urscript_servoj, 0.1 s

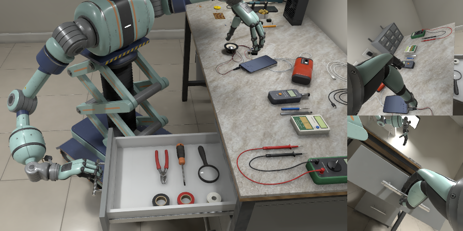R joints -33 32 29 92 130 -69 -101, 323 -401 29, 49 53 -69, 49 49 72, 19, tips 15 29 123, 22 63 125, 4 62 125, -12 64 121. L joints 106 36 -72 101 73 -97 61, 565 136 458, 0 0 -100, -100 0 0, 96, tips 15 12 123, 21 -106 124, 4 -106 125, -13 -107 122. Torso joints 136. Camera 1011 -787 975, -48 58 -66, 76 64 2
servoj([-0.5699, 0.5621, 0.5080, 1.6131, 2.2764, -1.1969, -1.7627]) # right
rq_move(205) # right
set_thumb([0.015, 0.029, 0.123]) # right
set_index([0.022, 0.063, 0.125]) # right
set_middle([0.004, 0.062, 0.125]) # right
set_ring([-0.012, 0.064, 0.121]) # right
servoj([1.8455, 0.6329, -1.2636, 1.7543, 1.2793, -1.6977, 1.0565]) # left
rq_move(0) # left
set_thumb([0.015, 0.012, 0.123]) # left
set_index([0.021, -0.106, 0.124]) # left
set_middle([0.004, -0.106, 0.125]) # left
set_ring([-0.013, -0.107, 0.122]) # left
set_torso([0.136])

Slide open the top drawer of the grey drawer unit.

servoj([-0.5705, 0.5615, 0.5076, 1.6135, 2.2755, -1.1960, -1.7626]) # right
rq_move(163) # right
set_thumb([0.015, 0.022, 0.124]) # right
set_index([0.021, 0.070, 0.126]) # right
set_middle([0.005, 0.071, 0.125]) # right
set_ring([-0.012, 0.070, 0.121]) # right
